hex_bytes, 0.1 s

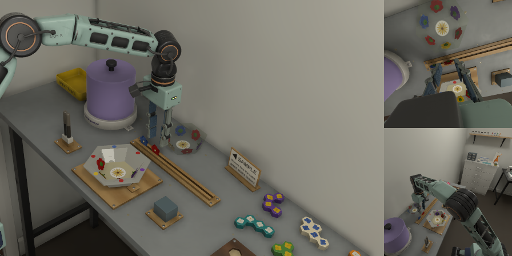R -3 848 1117, 0 100 0, 70 0 -72, 40. Base. Camera 1724, 7 59 81, 99 -11 0

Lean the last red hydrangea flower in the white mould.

80280084D80F825802B63800800800
